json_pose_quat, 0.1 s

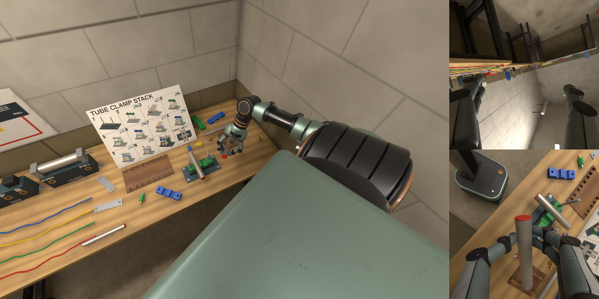R 416 -408 156, 11 38 -92, 89 38 26, 19, tips 0 -18 145, 12 18 146, -12 18 146. L 303 501 134, 63 72 -29, -65 69 30, 126, tips 0 75 145, 12 -74 147, -12 -74 147. Base. Head -47 54. Camera 101 -55 824, 40 -43 -81, -73 -68 0
{"right": {"position": [0.416, -0.408, 0.156], "rotation": [0.054, -0.523, -0.828, -0.194], "gripper": 0.019, "thumb": [0.000, -0.018, 0.145], "index": [0.012, 0.018, 0.146], "middle": [-0.012, 0.018, 0.146]}, "left": {"position": [0.303, 0.501, 0.134], "rotation": [0.496, -0.211, 0.775, 0.329], "gripper": 0.126, "thumb": [0.000, 0.075, 0.145], "index": [0.012, -0.074, 0.147], "middle": [-0.012, -0.074, 0.147]}, "base": [0.000, 0.000, 0.000], "head": [-0.824, 0.943]}

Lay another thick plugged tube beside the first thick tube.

{"right": {"position": [0.431, -0.379, 0.168], "rotation": [0.033, -0.401, -0.872, -0.277], "gripper": 0.004, "thumb": [0.000, 0.009, 0.131], "index": [0.012, -0.004, 0.137], "middle": [-0.012, -0.004, 0.137]}, "left": {"position": [0.302, 0.501, 0.134], "rotation": [0.496, -0.212, 0.775, 0.328]}}
